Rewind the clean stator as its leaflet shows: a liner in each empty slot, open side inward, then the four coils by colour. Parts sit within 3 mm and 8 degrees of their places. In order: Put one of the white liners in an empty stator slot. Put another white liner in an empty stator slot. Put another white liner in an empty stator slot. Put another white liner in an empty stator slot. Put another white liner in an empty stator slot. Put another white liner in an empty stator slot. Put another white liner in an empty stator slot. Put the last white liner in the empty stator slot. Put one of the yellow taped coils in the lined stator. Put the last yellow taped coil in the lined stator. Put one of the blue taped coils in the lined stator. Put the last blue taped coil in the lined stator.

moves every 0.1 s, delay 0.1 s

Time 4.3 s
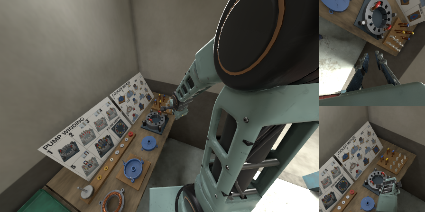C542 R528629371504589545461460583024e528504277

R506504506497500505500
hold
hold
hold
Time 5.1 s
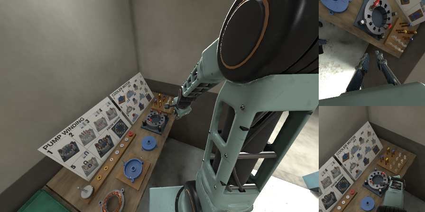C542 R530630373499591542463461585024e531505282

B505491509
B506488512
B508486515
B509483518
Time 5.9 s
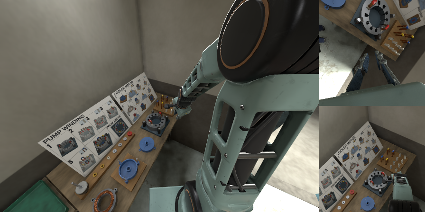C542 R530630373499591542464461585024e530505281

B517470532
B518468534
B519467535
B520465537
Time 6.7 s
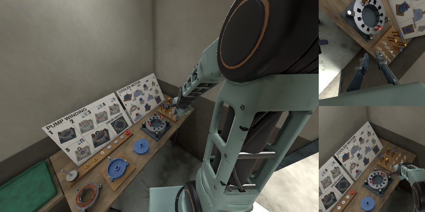C542 R531630373499591542463461585024e530505281

B522462542
B522461542
B523461542
B522462541
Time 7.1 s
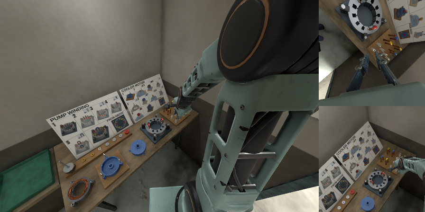C542 R530630373499591542463461585024e530505280

B521463540
B520464538
B520465537
B519467536
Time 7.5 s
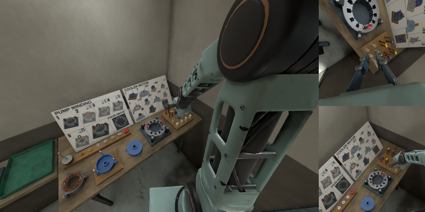C542 R530630373499591542463461585024e530505281

B519468534
B518470532
B516471531
B514474528
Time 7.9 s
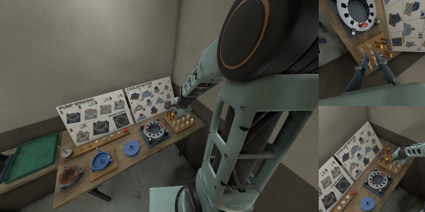C542 R530630373499591541464461585024e530505281

B513476525
B512479522
B510481520
B509484517
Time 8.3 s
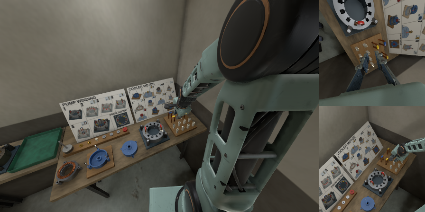C542 R530630373499591541463461585024e530505281

B507488513
B505490511
B503493507
B502496504
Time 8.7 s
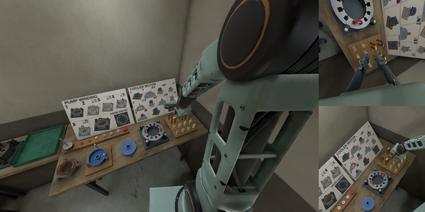C542 R530630373499591541463461585024e531505281

hold
hold
hold
hold
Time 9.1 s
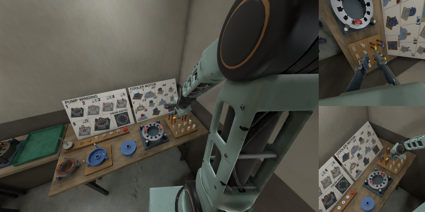C542 R530630373499591542463461585024e531505282

hold
R500504501497500500500
R500510501493500500500
R499520503487500500500
R499528505482500499500
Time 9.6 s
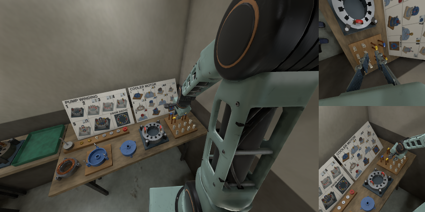C542 R530632374499593537463465586024e531506285

R499534506480499499500
R499537505480499500500
R499532503485500500500
R499523502491500500500
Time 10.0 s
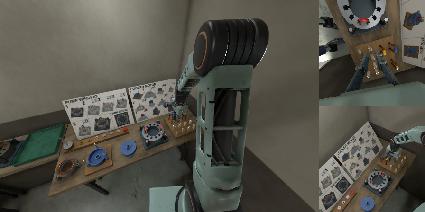C542 R530646376500600509463492592024e530516306

R499512500496500500500
R500505500
hold
hold
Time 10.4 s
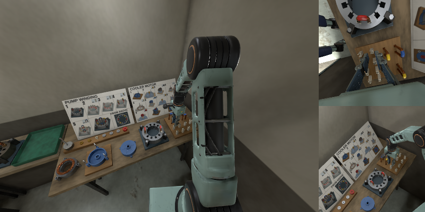C542 R530653376500600500463500593024e530521314

hold
hold
hold
R500503500
R501507500
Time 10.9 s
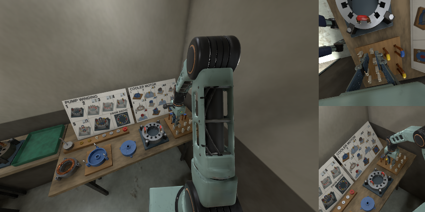C542 R530653376500600500463500593024e530521314

R501512500500499499500
R500515500
R500513500
R500509500
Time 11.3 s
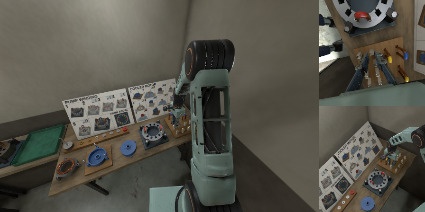C542 R530659376501600500462500592024e529523316

hold
hold
R500500500500500500483
hold
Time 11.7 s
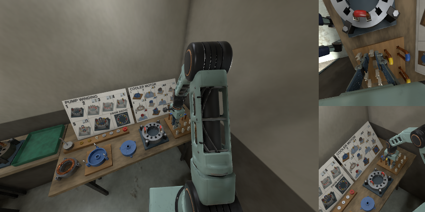C542 R530660376501600500462500592024e529524318

hold
hold
hold
hold
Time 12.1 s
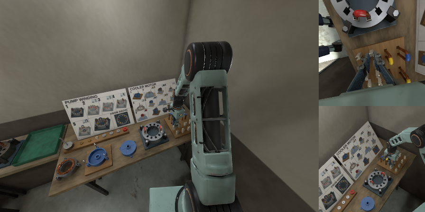C542 R530660376501600500462500592014e529524318

hold
hold
R500492500
R499482500
R496468499500499500500
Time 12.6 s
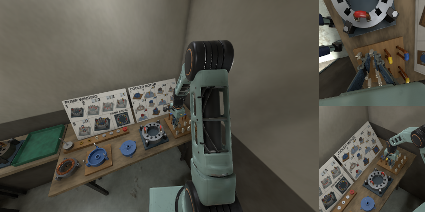C542 R530658376501600500462500592013e529524317

R490457499500498500500
R477451499500494500500
R462454499499489500500e487486477
R447469499499484500500
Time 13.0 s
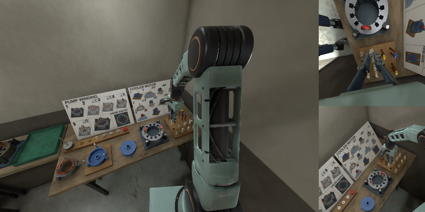C542 R523639376500600501456499590013e528516307

R437485499499481500500
R432501499499479500500
R434513498500480500500
R443522498500484500500
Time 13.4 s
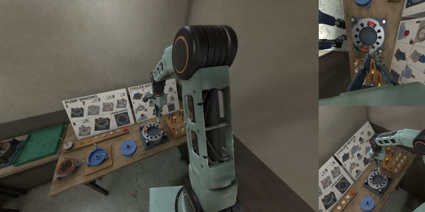C542 R496634375501600499432501574013e520516305

R456524499500488501500
R471520499500492501500
R486513500501496501500
R495506499
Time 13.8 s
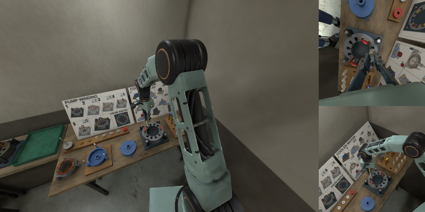C542 R479643375502600499421502562013e512522311

R499503500
R500501500
hold
hold
hold
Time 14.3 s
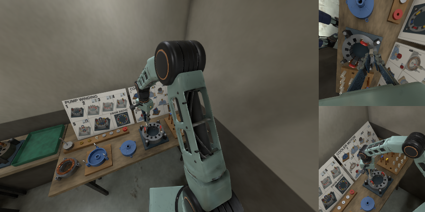C542 R478645375501600500421500561013e511523312

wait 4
R499501500
R499503500
R500505500
R500506500
R500506500
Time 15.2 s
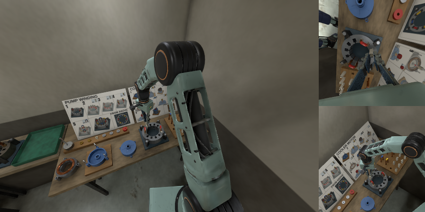C542 R478646375501600500421501561013e511523312

R500505500
R500505500
R500505500
R500505500
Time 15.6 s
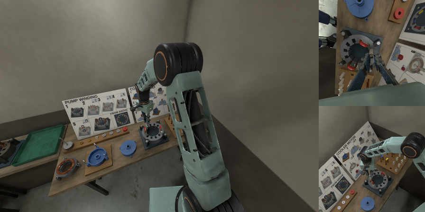C542 R478648375501600500421501561013e511524314

R500505500
R500506500
R500506500
R500506500e496502501
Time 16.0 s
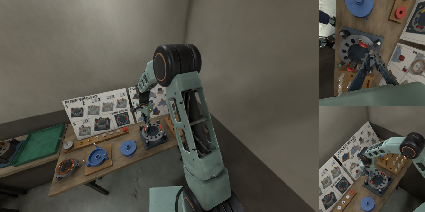C542 R478651375501600500421501561013e510525315

R500505500e496502501
R500505500e498502502
R501505500e499502502
R501505500
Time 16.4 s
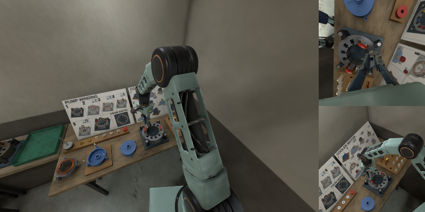C542 R478653375501600500421501561013e509526315

R500505500
R500506500
R500506500
R500505500
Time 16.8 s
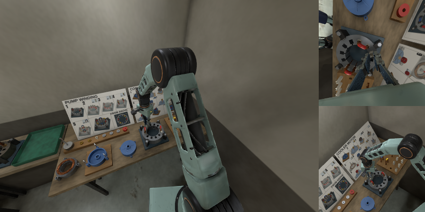C542 R478655375501600500421500561013e509527316

R500505500
R500503500
R500502500
hold
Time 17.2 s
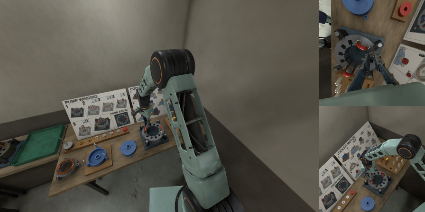C542 R478657375501600500421500561013e508528317

hold
R500501500500500500514
R500501500500500500510
hold
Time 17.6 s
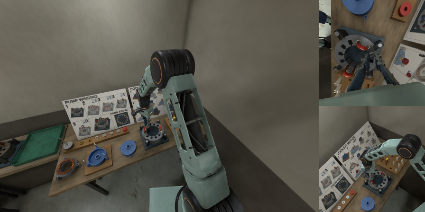C542 R478658375501600500421501561024e508528317

hold
R500495500
R500488500
R504479499
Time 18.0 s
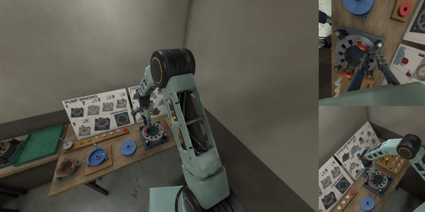C542 R478656375501600500421500561024e508528317

R511472498499502500500
R523474496500506500500
R539484493500510500500
R552493491500514500500
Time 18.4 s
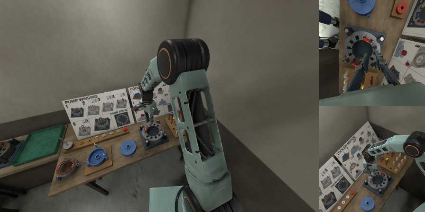C542 R485646373501600501425500566024e513522311

R562498489499517500500
R566502488499519500500
R567506488500519500500e520493492
R561512489500517500500e516497497
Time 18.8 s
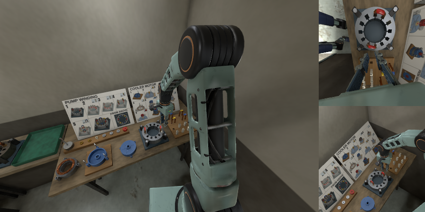C542 R512646369500600500444500583024e523516306

R552518490500514500500
R538519493499510499500
R522513496499506499500
R511506498
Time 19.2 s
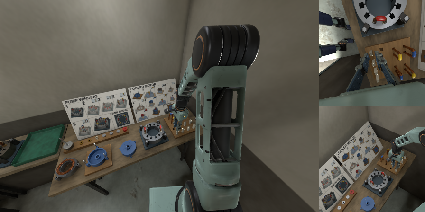C542 R532652365500600500461500592024e530516306

R504502499
hold
hold
hold
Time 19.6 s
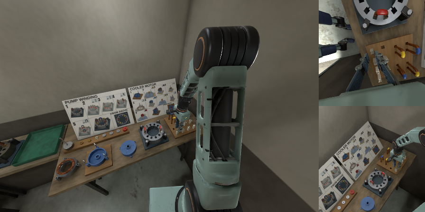C542 R534653364500600500462500593024e531516307

hold
R500503500
R499507501501500500500
R499512501
R499514500
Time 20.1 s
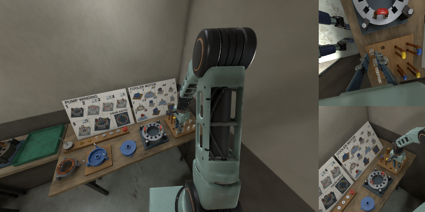C542 R534656365500600500462500593024e531517308

R500512500
R500509500
R500504500
hold
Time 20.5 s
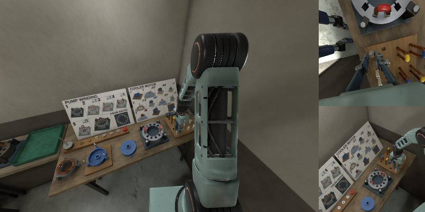C542 R534660365500600500462500593024e531519312

hold
R500500500500500500483
hold
hold
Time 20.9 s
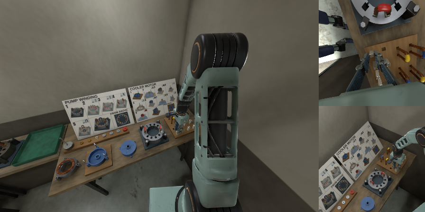C542 R534660364500600500462500593017e531519312

hold
hold
hold
hold
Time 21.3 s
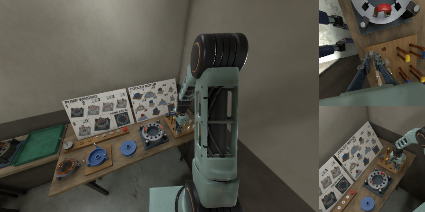C542 R534660365500600500462500593013e531519312

hold
R500492500
R499482500
R496468501
R490457503
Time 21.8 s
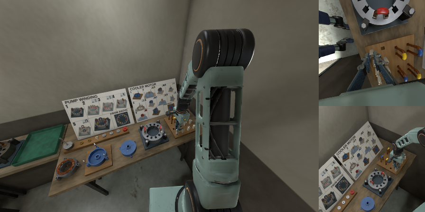C542 R534655364500600501462500593013e531518309

R477451507
R463453510
R449467515
R440483518
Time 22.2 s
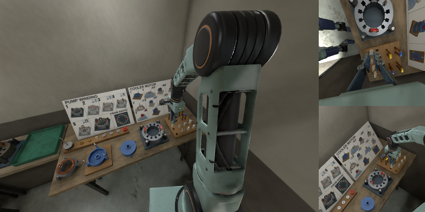C542 R522635368500600501462499593013e528511298

R434501519500500500500e473512517
R435514518e470517522
R443523515
R456525512
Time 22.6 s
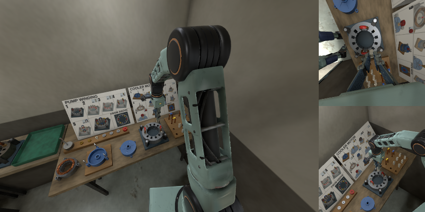C542 R494636376501600500462500593013e518516304

R472521507
R485514504
R494508502
hold
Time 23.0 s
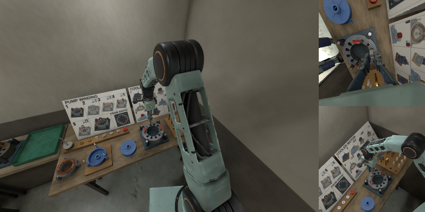C542 R484644379501600501462499593013e510523311

R500501500
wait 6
R501501500
R501502499
R500503499
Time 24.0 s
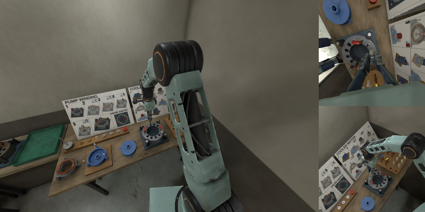C542 R483645379500600501462499593013e510523312

R499504500
R500505500
R500505500
R500506500
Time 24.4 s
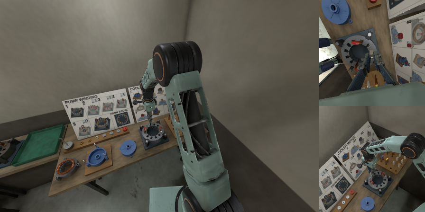C542 R483646379500600501462499593013e510524313

R500506500
R500505500
R500505500
R500505500
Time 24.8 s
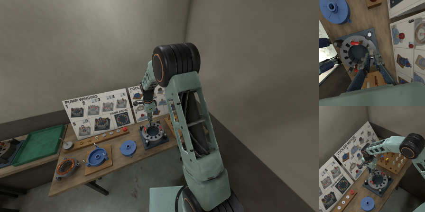C542 R483649379500600501462499593013e510525314

R500506500
R500506500
R500505500
R500505500
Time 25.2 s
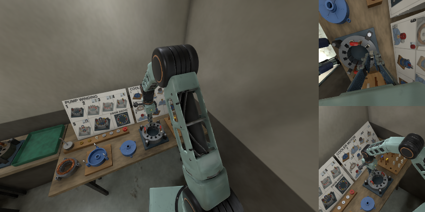C542 R483651379500600501462499593013e509526315

R500505500
R500505500
R500505500
R500506500
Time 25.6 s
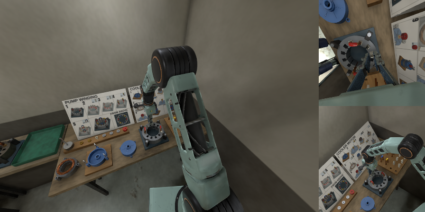C542 R483654379500600501462499593013e509527316

R500506500
R500506500
R500505500
R500504500
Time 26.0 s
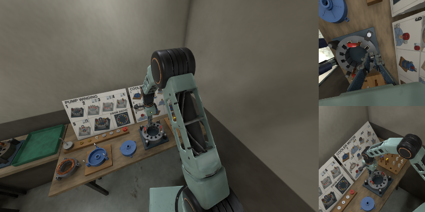C542 R483656379500600501462499593013e508528317

R500503500
R500502500
hold
hold
R500501500500500500514
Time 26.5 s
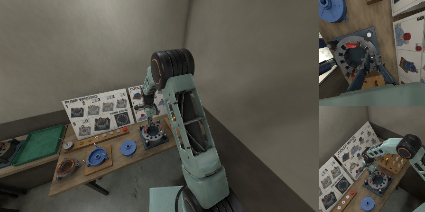C542 R483657379500600501462499593013e508528317

R500501500500500500510
hold
hold
R500495500
